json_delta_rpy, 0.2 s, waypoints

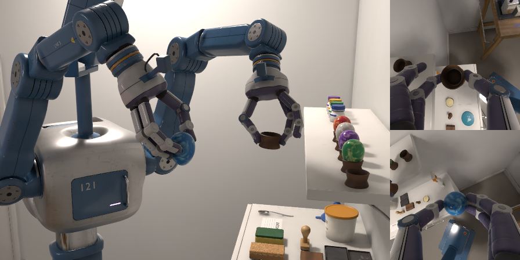R 642 -17 1397, 43 39 -82, 42 -89 -20, 37, tips 0 -27 145, 12 27 146, -12 28 146. L 606 213 1369, 46 -34 -82, -76 -63 -17, 47, tips 0 22 145, 12 -59 146, -12 -26 150. Camera 1268 -373 1582, -83 51 -22, 53 85 -1

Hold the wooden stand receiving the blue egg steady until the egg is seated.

{"right": {"position": {"x": -10.2, "y": -0.1, "z": -1.5}, "rotation": {"roll": 0.0, "pitch": 0.1, "yaw": 3.8}, "grip": 0.18, "thumb": {"thumb_x": 0.0, "thumb_y": 11.0, "thumb_z": -3.0}, "index": {"index_x": 0.0, "index_y": -7.2, "index_z": -1.9}, "middle": {"middle_x": 0.0, "middle_y": -9.3, "middle_z": -2.1}}, "left": {"position": {"x": -8.1, "y": -53.1, "z": -7.8}, "rotation": {"roll": -0.4, "pitch": -0.3, "yaw": -8.6}, "grip": 0.26, "thumb": {"thumb_x": 0.0, "thumb_y": -10.8, "thumb_z": -3.8}, "index": {"index_x": 0.0, "index_y": 0.1, "index_z": -0.2}, "middle": {"middle_x": 0.0, "middle_y": 17.1, "middle_z": -4.6}}}
